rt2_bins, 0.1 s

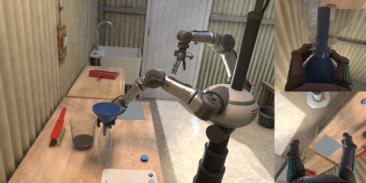R 275 9 348, 0 0 -100, 0 100 0, 83, tips 0 -50 96, 8 49 97, -8 49 97. L 290 495 201, -44 90 -1, -90 -44 0, 19, tips 0 15 96, 8 -15 97, -8 -15 97. Camera -319 999 676, 61 -69 -38, -73 -68 8

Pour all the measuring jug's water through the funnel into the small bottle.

0 128 128 128 128 128 128 0 128 128 128 128 128 128 128 128 128 127 129 128 128 128 128 197 128 128 128 128 128 128 128 128 128
